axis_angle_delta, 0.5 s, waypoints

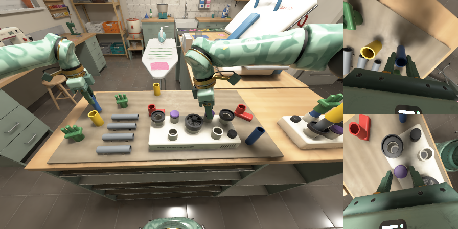R 481 -161 113, -8 -32 -94, -96 26 -1, 47. L 596 354 92, 0 0 -100, 97 26 0, 27. Base. Camera 166 -2 427, 69 -2 -72, -3 -100 0

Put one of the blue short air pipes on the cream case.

right position: -0.1 0.0 0.6; rotation: 0.10 0.97 0.24 0.4
left position: -3.0 -5.8 8.1; gripper: 2.3
base: 0.0 0.0 0.0
